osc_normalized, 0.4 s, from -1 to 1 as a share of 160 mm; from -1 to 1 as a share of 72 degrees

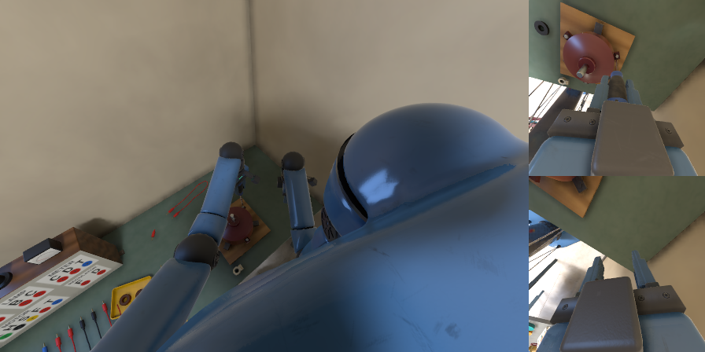R 351 -379 200, 0 0 -100, 75 -66 0, 52. L 484 -227 238, 0 0 -100, 20 -98 0, 30. Base. Camera 86 -44 951, 44 -35 -83, -62 -78 0

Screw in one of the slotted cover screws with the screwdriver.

[0.000, 0.000, 0.000, 0.000, 0.000, 0.000, -0.11, 0.006, -0.001, -0.132, 0.001, -0.001, -0.006, 0.57, 0.000, 0.000, 0.000]
